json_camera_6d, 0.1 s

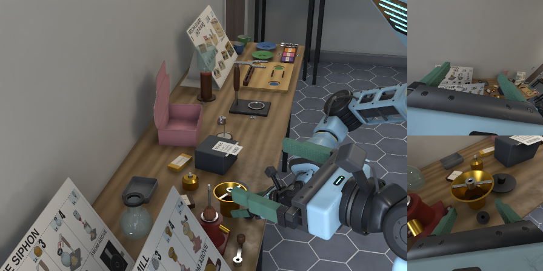R 122 205 1531, -66 19 73, 62 -41 67, 88. L 86 47 702, -76 -25 60, 63 -52 57, 110. Base. Camera 1792, -2 -87 -50
{"right": {"position": [0.122, 0.205, 1.531], "rotation": [-0.427, -0.891, -0.151, 0.623, -0.411, 0.666], "gripper": 0.088}, "left": {"position": [0.086, 0.047, 0.702], "rotation": [-0.169, -0.815, -0.554, 0.631, -0.521, 0.575], "gripper": 0.110}, "base": [0.000, 0.000, 0.000]}

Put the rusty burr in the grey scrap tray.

{"right": {"position": [0.123, 0.189, 1.491], "rotation": [-0.444, -0.881, -0.163, 0.587, -0.424, 0.690], "gripper": 0.059}, "left": {"position": [0.086, 0.047, 0.702], "rotation": [-0.170, -0.815, -0.554, 0.631, -0.522, 0.575], "gripper": 0.110}, "base": [0.000, 0.000, 0.000]}
